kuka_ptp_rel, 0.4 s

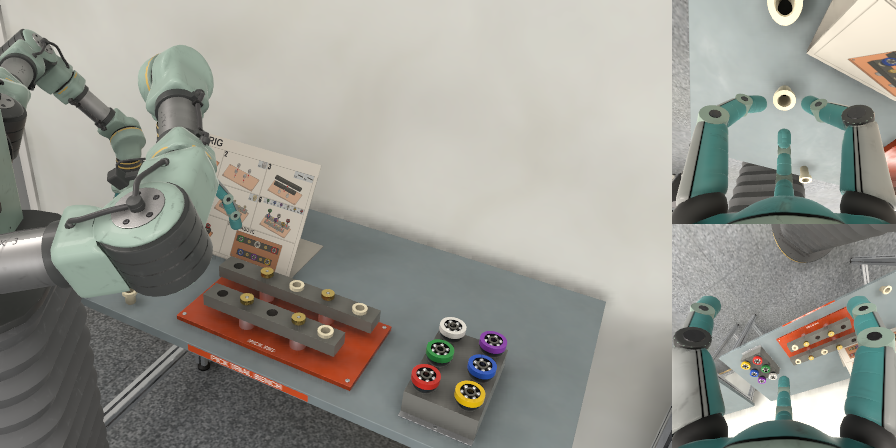R joints 103 11 -75 106 -118 129 143, 383 14 446, 0 0 -100, 0 100 0, 142, tips 0 -82 147, 71 41 147, -71 41 147. L joints 69 102 -120 90 -96 47 -5, 154 662 78, -1 0 -100, 92 40 -1, 46, tips 0 31 146, 27 -15 146, -28 -15 147. Torso joints 496. Base. Camera 512 -812 971, 10 85 -52, 100 -7 6

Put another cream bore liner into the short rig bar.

L: PTP_REL {A1 -0.39, A2 -4.48, A3 -6.45, A4 -3.67, A5 6.83, A6 -8.57, A7 0.45}
L: GRIP(37.4)
L: SET_thumb({thumb_x 0.0, thumb_y -7.1, thumb_z 1.0})
L: SET_index({index_x -5.2, index_y 3.4, index_z 1.1})
L: SET_middle({middle_x 7.9, middle_y 3.9, middle_z -0.1})
